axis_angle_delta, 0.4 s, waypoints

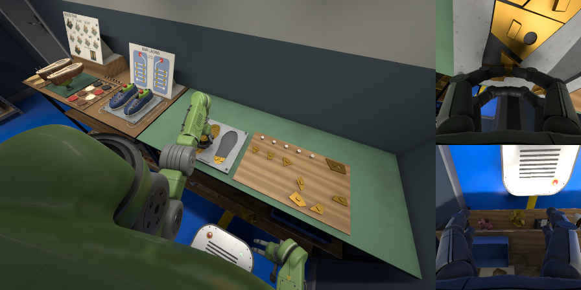R 190 -187 686, 0 0 -100, 0 100 0, 126, tips 18 -74 147, 18 74 147, -18 74 147, -18 -74 147. L 475 321 867, -26 -11 -96, 43 -90 -2, 7, tips 18 11 130, 18 -12 130, -18 -5 129, -18 5 129. Base. Head 27 54. Camera 97 34 1532, 52 26 -81, 46 -89 0

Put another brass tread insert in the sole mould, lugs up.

right position: 0.0 0.0 0.0; index: 0.0 0.0 0.0; middle: 0.0 0.0 0.0; ring: 0.0 0.0 0.0
left position: 0.1 0.0 -0.6; rotation: 0.80 -0.49 -0.34 0.5; gripper: 0.0; thumb: 0.0 -1.1 -0.7; index: 0.0 1.6 -1.0; middle: 0.0 1.4 -0.9; ring: 0.0 -1.5 -1.0
base: 0.0 0.0 0.0
